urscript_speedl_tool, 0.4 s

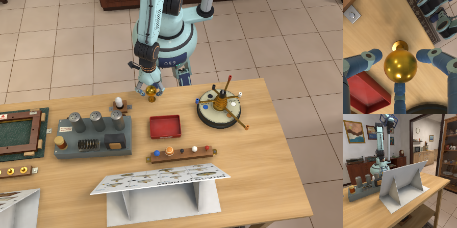R -92 1053 771, 0 100 0, 87 0 50, 56, tips 0 -37 147, 30 18 146, -31 18 146. Base. Camera 1128, 0 85 52, 100 0 0

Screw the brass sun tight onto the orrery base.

speedl(in_tool([0.000, 0.003, 0.003, 0.00, 0.00, 0.00]), a=5)
rq_move(164)
set_thumb([0.000, 0.005, 0.000])
set_index([-0.005, -0.002, -0.001])
set_middle([0.006, -0.003, 0.000])
set_base([0.000, 0.000, 0.000])
